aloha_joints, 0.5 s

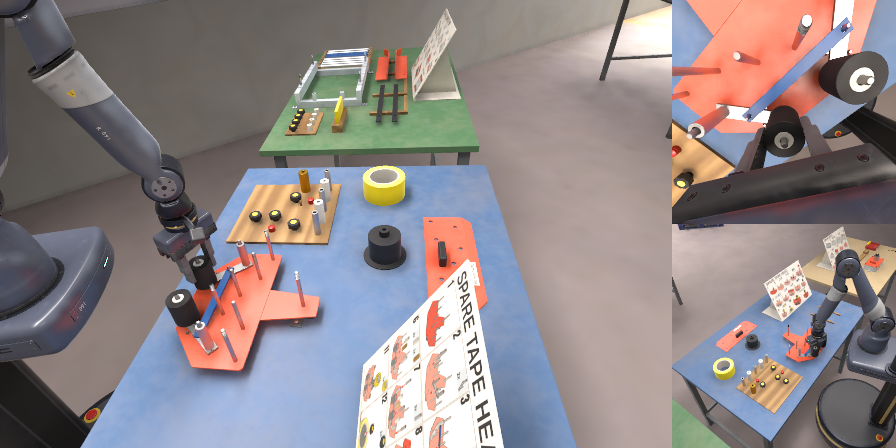R joints -15 42 118 -1 20 55, 359 78 65, 0 0 -100, -64 -77 0, 47. Torso joints 576. Base. Camera 625 -569 625, 4 79 -61, 99 -12 -9
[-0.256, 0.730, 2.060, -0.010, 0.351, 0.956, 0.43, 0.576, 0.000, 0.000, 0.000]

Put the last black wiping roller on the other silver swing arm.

[-0.257, 0.732, 2.060, -0.012, 0.349, 0.960, 0.53, 0.576, 0.000, 0.000, 0.000]
